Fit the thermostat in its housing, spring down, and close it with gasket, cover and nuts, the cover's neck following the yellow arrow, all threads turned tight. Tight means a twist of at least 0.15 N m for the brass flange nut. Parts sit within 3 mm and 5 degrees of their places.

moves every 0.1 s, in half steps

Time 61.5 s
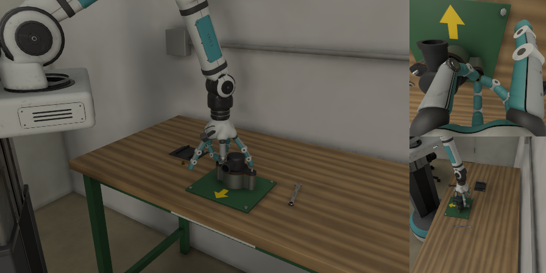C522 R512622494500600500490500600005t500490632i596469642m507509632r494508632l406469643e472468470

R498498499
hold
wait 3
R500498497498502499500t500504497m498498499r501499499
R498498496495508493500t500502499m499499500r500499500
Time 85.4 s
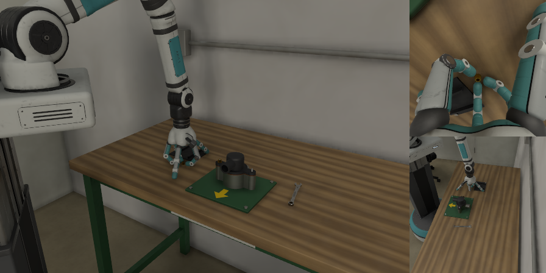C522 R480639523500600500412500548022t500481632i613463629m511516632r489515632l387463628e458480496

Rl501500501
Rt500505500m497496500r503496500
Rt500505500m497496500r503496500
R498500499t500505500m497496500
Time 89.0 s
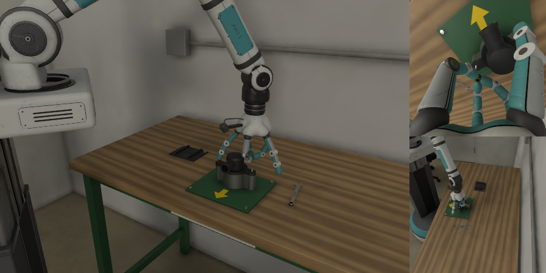C522 R535614477499600500549501587009t500488632i594470643m507510632r492510632l406470643e478468457

R504536495500500497500
R501520498
R498508499
hold
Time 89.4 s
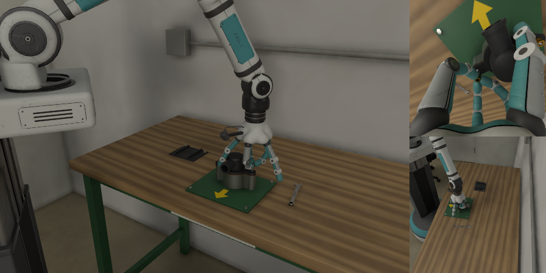C522 R536619477500600500549500587009t500488632i594470643m507510632r492510632l406470643e480472458

hold
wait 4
R497498497
R494498498
R494500498
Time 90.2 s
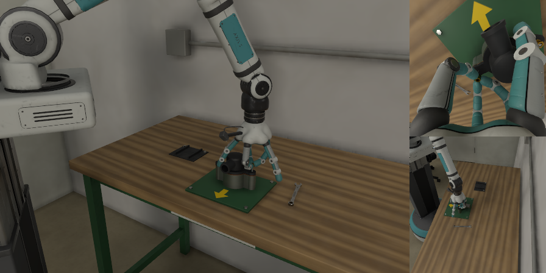C522 R535619477500600500549500587009t500488632i594470643m507510632r492510632l406470643e480472458

R497502497
R498506496
R500508497
R498508499
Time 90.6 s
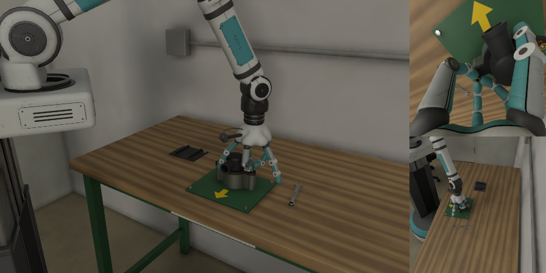C522 R535620477500600500549500587009t500488632i594470643m507510632r492510632l406470643e481473458

R497508497
R497506497
R497506497
R498504499500502500500
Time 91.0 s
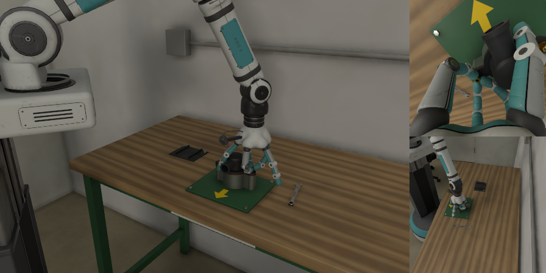C522 R535622477500600500549500587008t500489632i594470643m507510632r492510632l406470643e481474458

R497500497500510500500
R497500497500518500500
R497500497500524500500
R497500497500522500500
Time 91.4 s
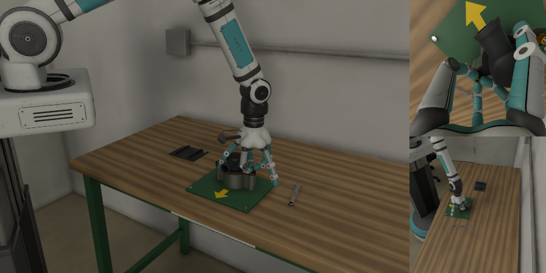C522 R535622477500600500559500581009t500489632i594469643m507510632r492511632l407470643e481474458

R498500499500514500500
hold
hold
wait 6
R501498498505506507500t500501500i499501501m499499499r501498499
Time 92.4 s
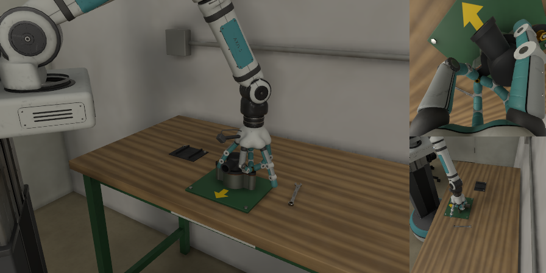C522 R535622477500600500563500578009t500489632i594467642m507510632r492511632l407470643e482474458

R503496500508510512500t500501500i500500501m500499500r500499500
R504496498508516515500t500499500i499500500m501501500r500501500
R504494498507520514500i499501500
R508496496505522509500t500498499i500502500m501502500r499501500
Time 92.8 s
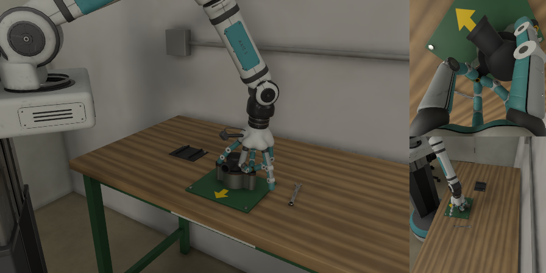C522 R535621477491599506570502571010t500488632i596465641m508510632r492512633l407470643e484477456

R511496496502520507500i499502501m501502500r499502500
R518498497500512503500t500497499i497503502m502503500r498503500
R524500499t500497500r499502500
R517498511t500498499i495504504r499501500
